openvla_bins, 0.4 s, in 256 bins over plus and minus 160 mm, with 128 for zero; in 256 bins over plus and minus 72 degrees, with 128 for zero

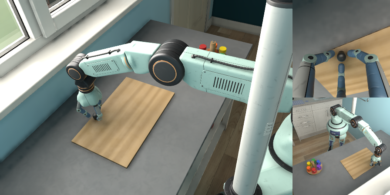R -214 68 1086, 6 69 73, 99 -14 5, 38, tips 0 -27 146, 24 13 146, -23 14 147. Base. Camera 854, -6 -69 -72

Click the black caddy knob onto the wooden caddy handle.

129 132 132 128 128 128 69 128 128 128 128 128 128 128 128 128 128 128 128
